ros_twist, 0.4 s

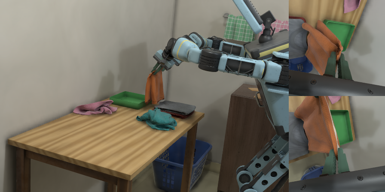R 640 -172 1032, 61 1 -79, 77 -23 59, 7. L 674 -46 1033, 51 -33 -80, 78 -22 58, 7. Base. Camera 486 2087 1461, 11 -96 -26, -99 -13 8

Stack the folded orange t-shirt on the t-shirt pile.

right_twist: {linear: {x: -0.080, y: 0.025, z: -0.014}, angular: {x: -0.02, y: -0.04, z: 0.00}}
right_gripper: {position: 0.005}
left_twist: {linear: {x: -0.078, y: 0.021, z: -0.013}, angular: {x: -0.03, y: -0.03, z: -0.01}}
left_gripper: {position: 0.004}
cmd_vel: {linear: {x: 0.000, y: 0.000}, angular: {z: 0.000}}
